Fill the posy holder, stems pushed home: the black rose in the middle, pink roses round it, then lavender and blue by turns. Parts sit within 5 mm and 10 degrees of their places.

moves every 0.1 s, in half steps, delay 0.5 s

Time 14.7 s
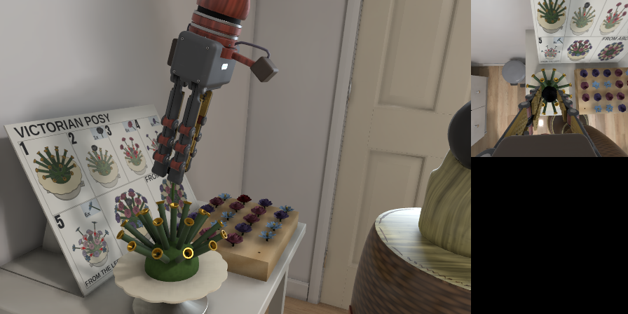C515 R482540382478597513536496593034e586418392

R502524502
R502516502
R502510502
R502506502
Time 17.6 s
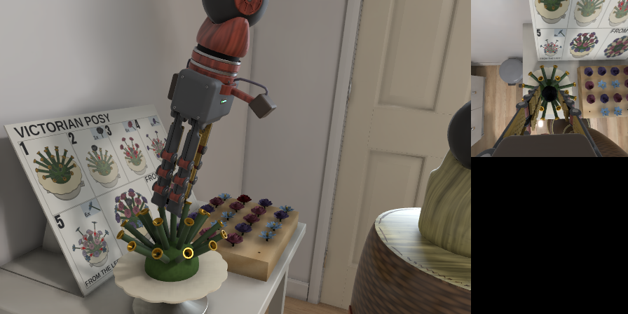C515 R483548382478597513537496593041e582420392

R526536599500528500500
R522560589500528500500
R519574578500528500500
R516588562500526502500
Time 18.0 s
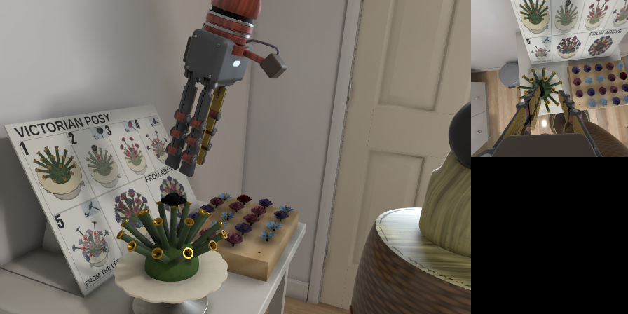C515 R488537394478597514548498588041e593417395

R515594550500524502500
R512592534502522502500
R507580523502518502500
R507556511500512502500
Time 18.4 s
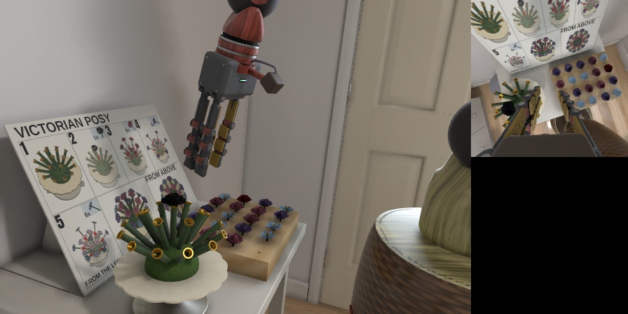C515 R492548413482597517565499576041e589419397

R505532505500506502500
R502514502
R502504502
R502500502
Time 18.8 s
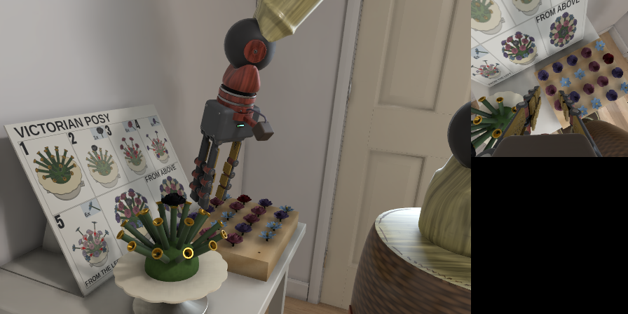C515 R494567420484597520576499565041e577424400

hold
hold
R500500502
R500514502498502500500
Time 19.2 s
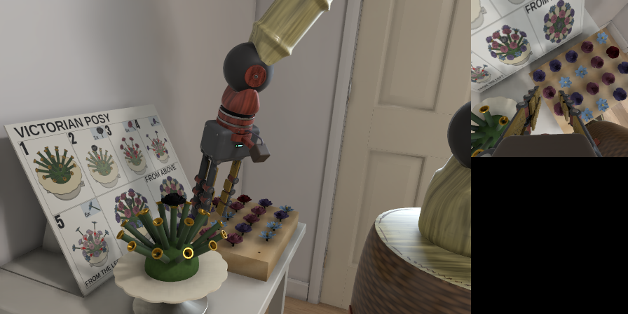C515 R495572421484597521578500563041e574426400

R500528502
R500538502
R500538502
R502528500
R502512500
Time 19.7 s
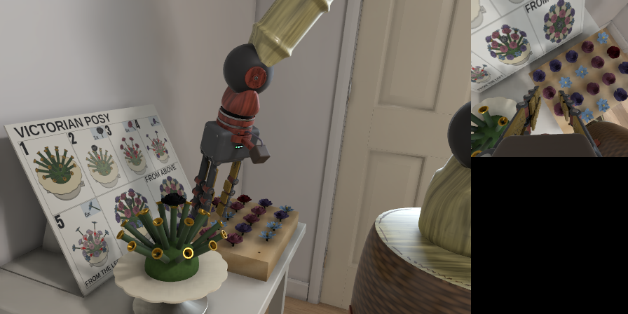C515 R494574421484597520578500563041e573426400

hold
hold
hold
R500498502500500500492
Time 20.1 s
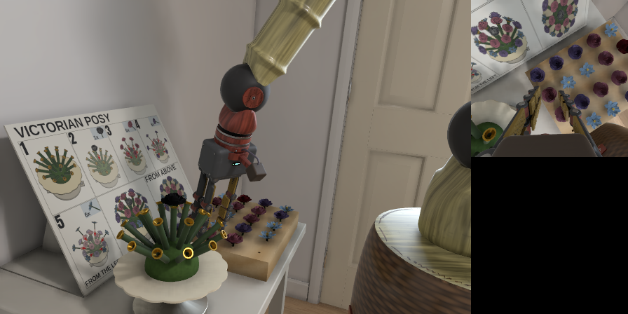C515 R494582421484597520578500562041e567430401

hold
hold
hold
R502496502
hold
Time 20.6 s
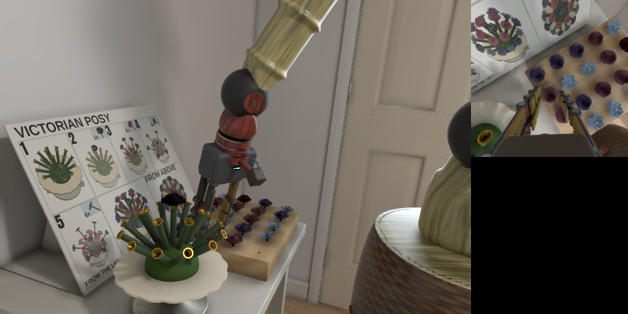C515 R494582421484597520578500562041e567430401

R502488502
R502476502500500500496
R502452502
R502424502
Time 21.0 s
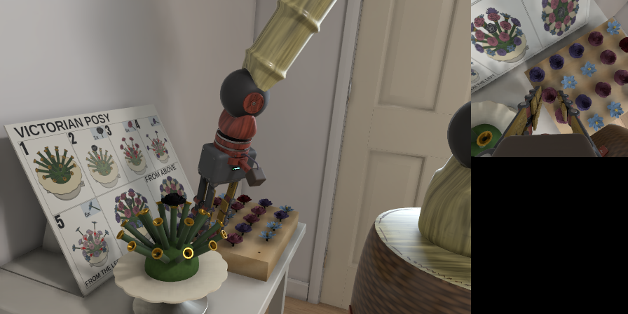C515 R494582421484597520578500562035e567431401

R502410502494508501500
R502416502488522503500
R500430498482530502500
R496438493480532500500
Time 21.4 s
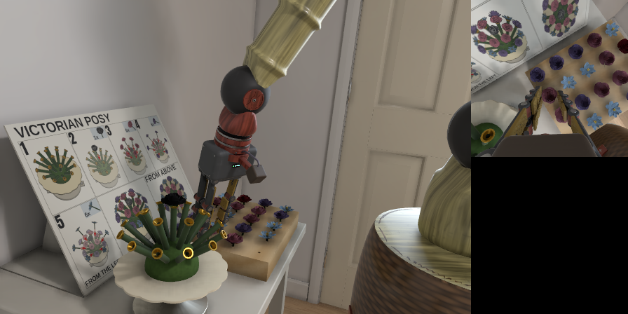C515 R494579421484597520578500562035e571428400

R497446488480532500500
R496450482480532500500
R497454478480532500500
R497456476482532500500
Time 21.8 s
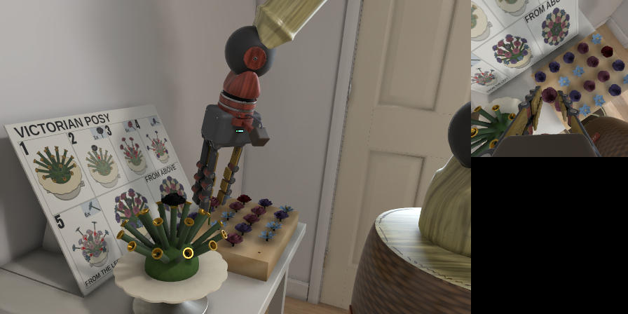C515 R494562421484597517584505554035e582422400

R494458475481532498500
R494462473479532498500
R493466469479534497500
R494468464481534496500
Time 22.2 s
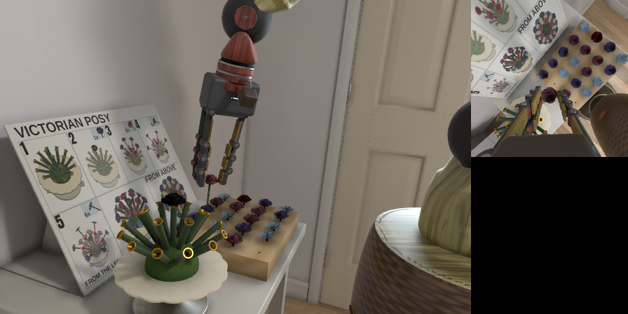C515 R493551418486599506594512532035e587419400

R491474459483530496500
R490482457483526496500
R494494464487522495500
R498504480491514498500
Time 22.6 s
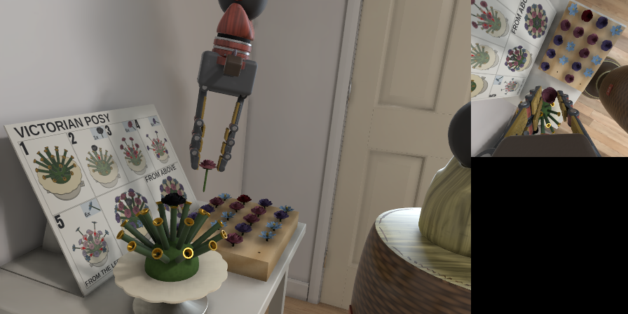C515 R492543412487599496599514506035e588418400

R500506492494508499500
R502502498
hold
hold
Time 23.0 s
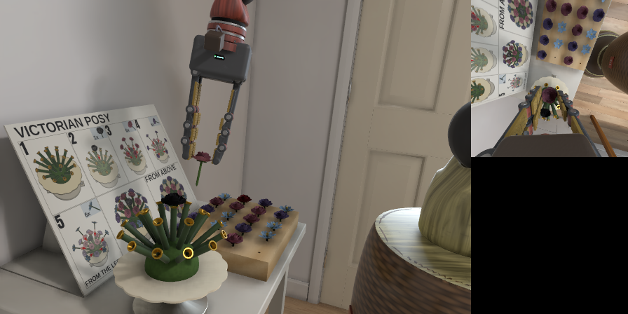C515 R489539403488598486598510483035e587418399

hold
hold
R502502500498500502500
R499506496497498503500
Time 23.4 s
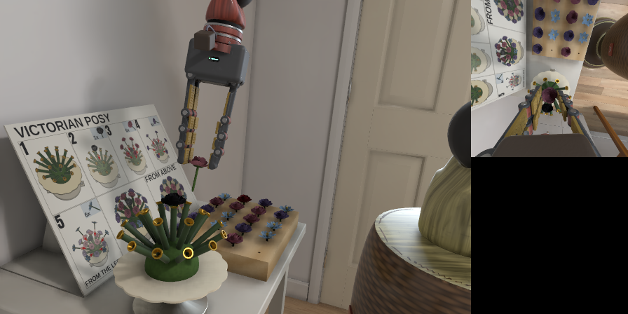C515 R489540401488598484597508478035e586418399

R499510494495496503500
R497512495497496503500
R499514494499494504500
R500516492501490506500
R500518492501488506500
R500520492501488506500
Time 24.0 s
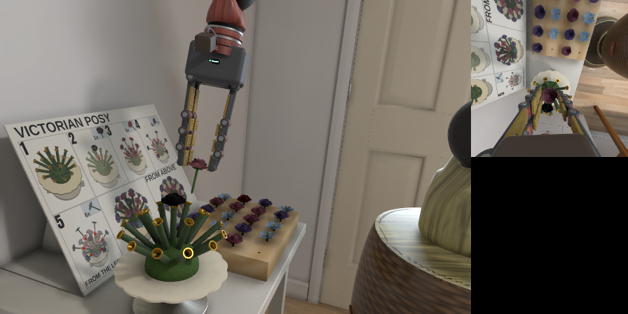C515 R488542400487598482597509479035e585418400

R498524490501486506500
R497526488501486506500
R497524488
R498518492500498502500
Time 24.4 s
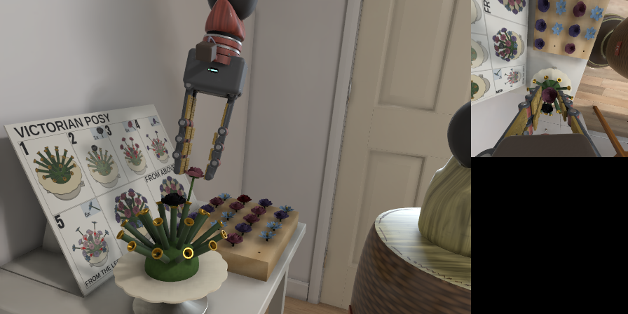C515 R488545398485597481598512484035e584419400

R499512494
R502508498
hold
hold
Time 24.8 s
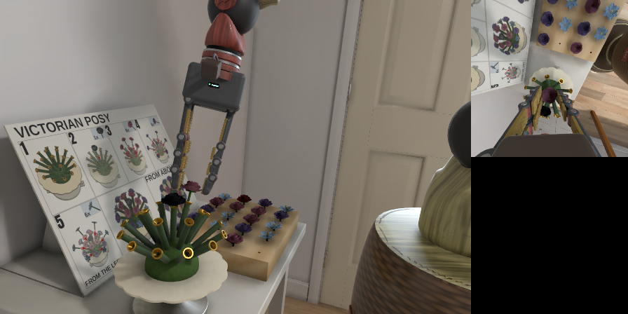C515 R487551396484597480599515494035e581421399

R500498502
hold
hold
hold
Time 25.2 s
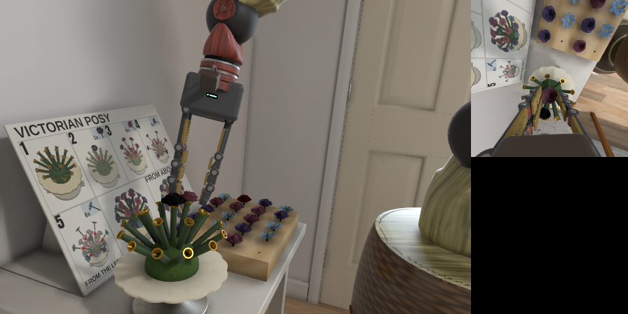C515 R486553394483597481598516494035e580421399

R502496502
hold
hold
hold
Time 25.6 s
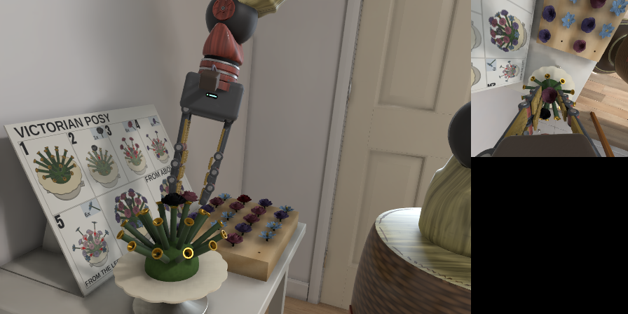C515 R486553394483597481599516494035e580421399

R502496502500500500510
R502496502500500500506
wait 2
R503496503
R505486503
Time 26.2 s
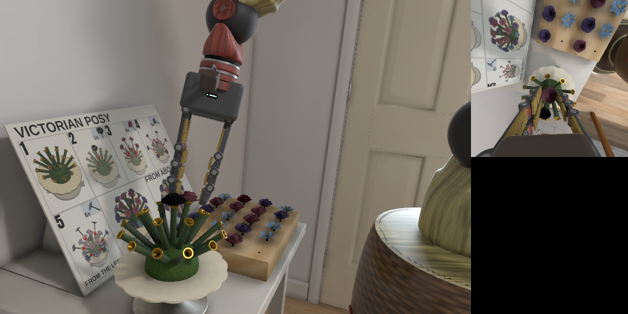C515 R486553394483597481599516494035e580421399

R510476510
R523464532505504497500
R537462555510508492500
R547478576514512489500
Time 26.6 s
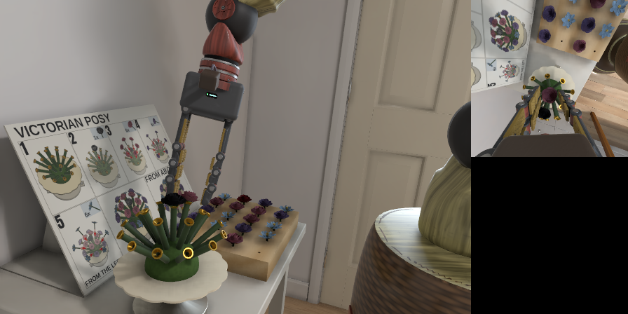C515 R486553394483597481599516494041e580421399

R555502590517516486500
R556518594521518485500
R555524592523518485500
R554534588525518484500
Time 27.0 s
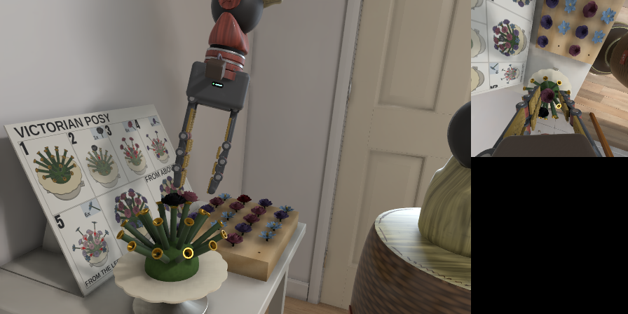C515 R490547400485598485599514492041e586419399

R552544585526518486500
R548554579526516488500
R545562572524516489500
R537566557521514491500
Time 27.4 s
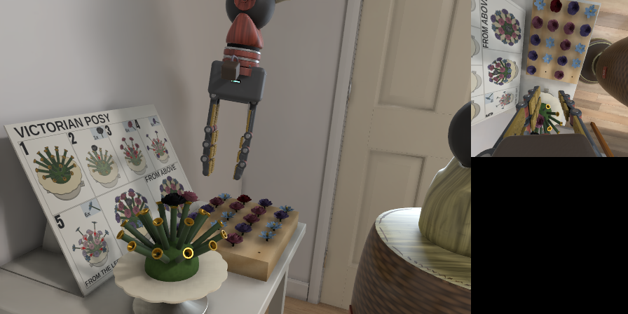C515 R502550419494600499598505481041e588418401

R525564539517510494500
R515548523513506495500
R508528510508504498500
R505512503
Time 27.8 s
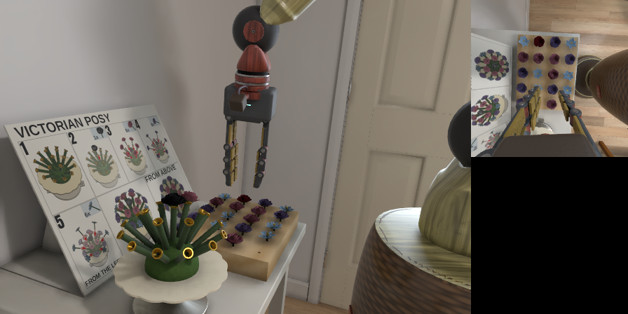C515 R512561436504599515595501469041e582421404

R504504501
R504500501502500500500
hold
hold
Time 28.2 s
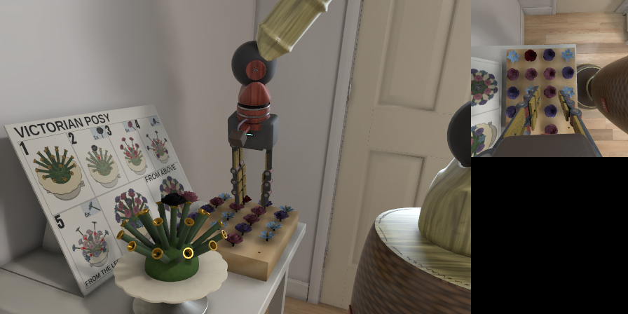C515 R515572442509597523593500464041e575425406

R502514500
R502530502498502500500
R502540502
R500538502
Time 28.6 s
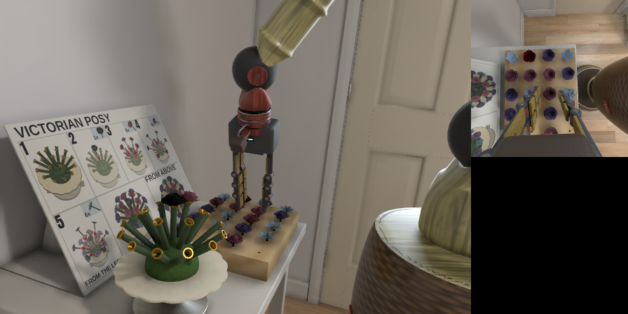C515 R516573442509597524593500464041e574425406

R502528500
R502514500
hold
hold
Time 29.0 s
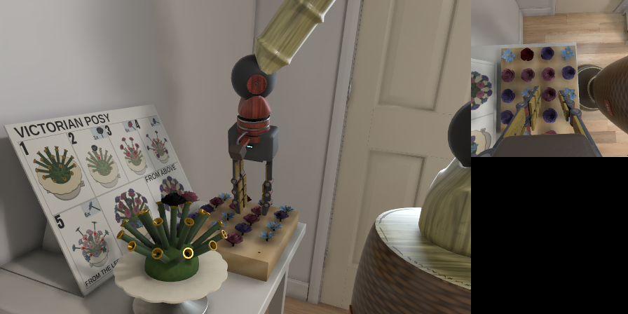C515 R516578442510597524593500463041e570428407

hold
R502498502500500500492
hold
hold
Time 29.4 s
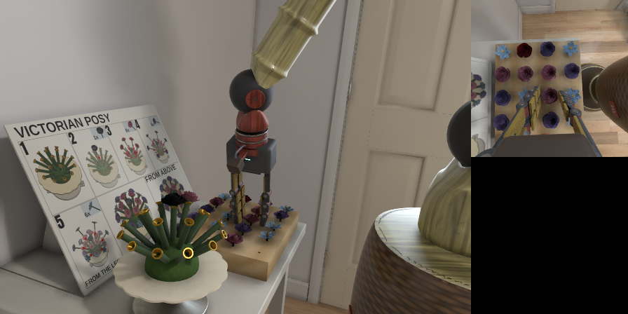C515 R516583442510597524593500463041e567430408

hold
hold
hold
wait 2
R500494500500500500497
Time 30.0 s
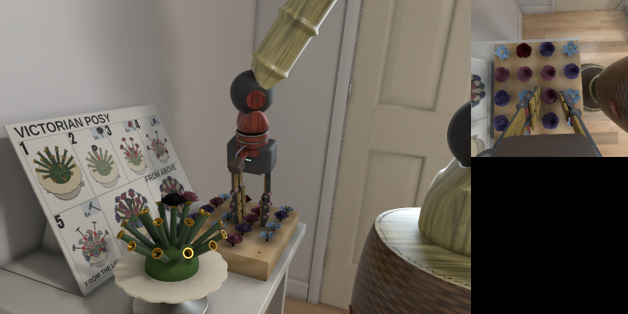C515 R516583442510597524593500463040e567430408

R502482500
R502464500
R502434500500498500500
R500408500498496498500
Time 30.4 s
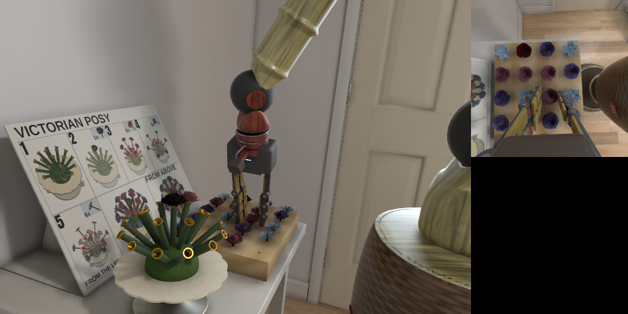C515 R516583442510597524593500463035e567430408

R490402492493484495500
R478410482486472493500
R465426473484466491500
R460438466484466493500
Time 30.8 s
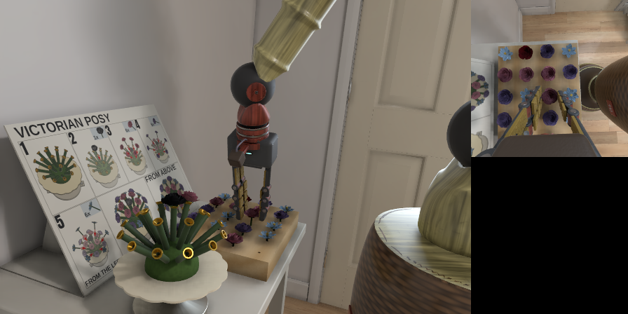C515 R516576442509597524593500464035e573426406

R456448460484466493500
R456454459485464495500
R456462459483464496500
R456464457483464496500
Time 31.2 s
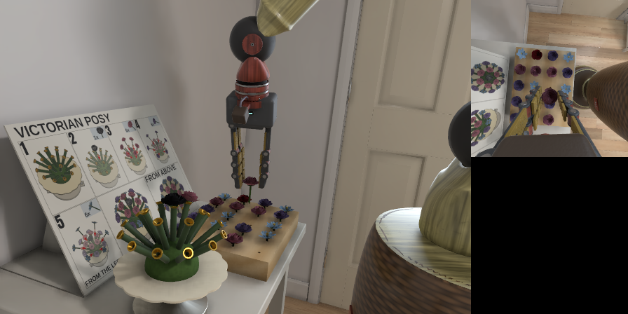C515 R511557438509598518598495480035e581421404

R456468457483464498500
R455472455484466500500
R453474455484466500500
R453476453482464500500
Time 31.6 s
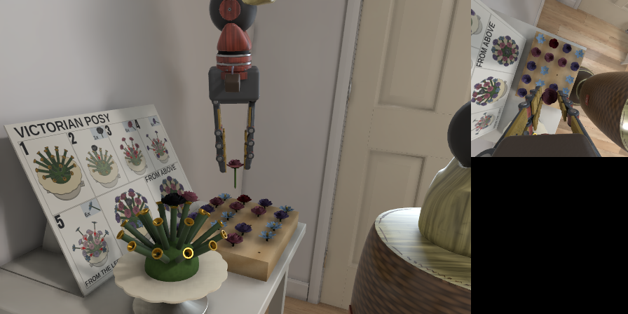C515 R502548430509599509599490507035e580419403

R452478451482464502500
R450480450482464504500
R449484446482466504500
R447488444485466505500
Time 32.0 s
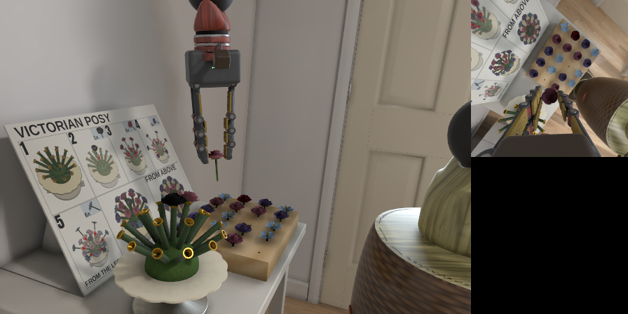C515 R492542420510600500594491533035e575420403

R449496446485468505500
R454502451487472505500
R467510464489480505500
R483512479493488504500
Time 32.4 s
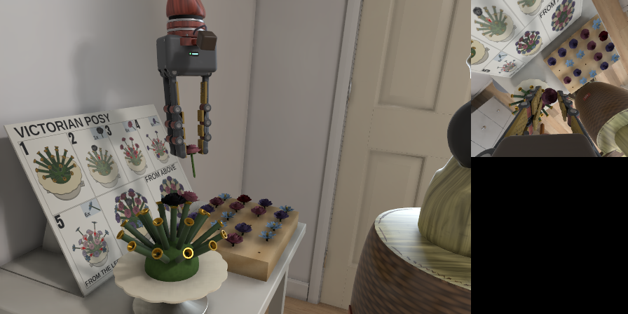C515 R481538409509599490582498557035e567422402

R496506493
R500500500
hold
R500498502
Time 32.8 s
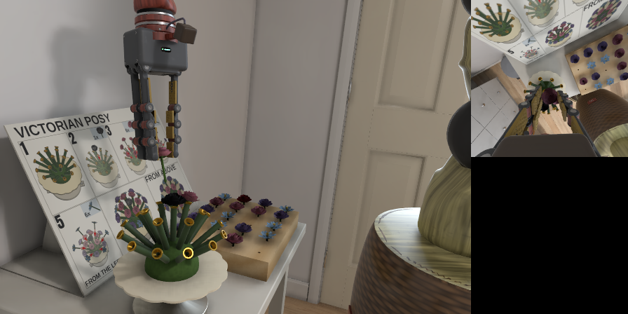C515 R470539399509598483569506572035e559425401

hold
hold
hold
R508504498502498502500
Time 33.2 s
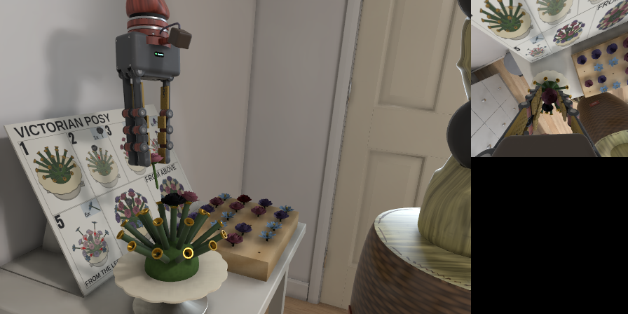C515 R470540398509598482567507573035e558426401

R509512496503496503500
R510518492501492504500
R511518493499490504500
R509518494497490505500
R509518494497488505500
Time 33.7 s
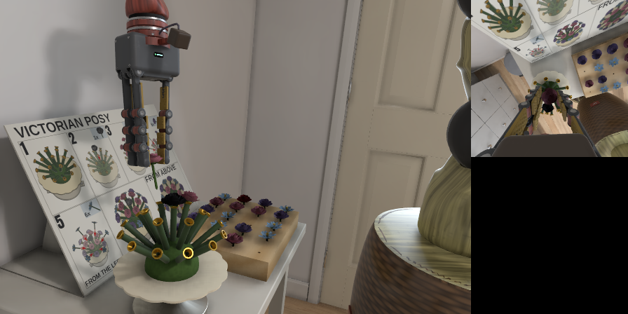C515 R469540398509598482567508573035e558426401

R510524492495486505500
R512528491495484505500
R510526492497490505500
R510520492
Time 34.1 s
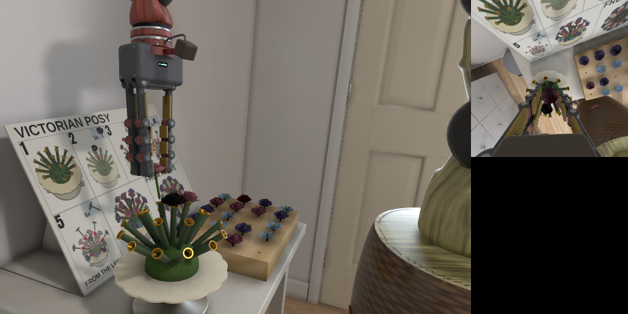C515 R471545396507598483563509577035e559426400

R509514494
R505508497
R504502499
hold
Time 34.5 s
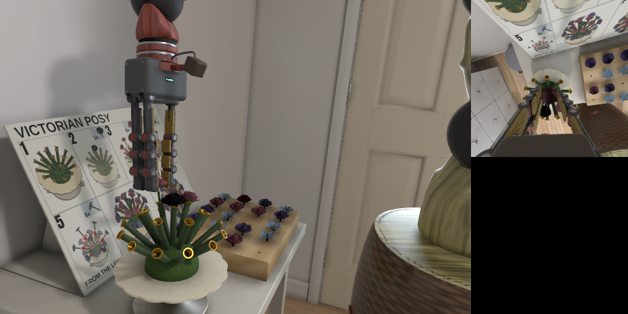C515 R473551394505598481554513583035e558427400

hold
R504500499
R504502499
hold
